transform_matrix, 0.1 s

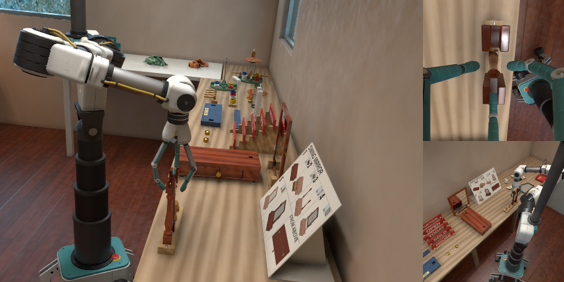R 146 -555 191, 0 0 -100, -53 85 0, 50, tips 0 -32 200, 27 16 200, -27 15 199. Base. Camera -259 -1526 784, 43 81 -39, 90 -43 9
matrix: -0.846 -0.533 -0.003 0.146 -0.533 0.846 0.002 -0.555 0.001 0.003 -1.000 0.191; gripper: 0.050; thumb: 0.000 -0.032 0.200; index: 0.027 0.016 0.200; middle: -0.027 0.015 0.199
base: 0.000 0.000 0.000

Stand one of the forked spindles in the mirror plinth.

matrix: -0.846 -0.533 -0.003 0.146 -0.533 0.846 0.001 -0.556 0.002 0.003 -1.000 0.189; gripper: 0.049; thumb: 0.000 -0.031 0.200; index: 0.026 0.015 0.200; middle: -0.027 0.016 0.200
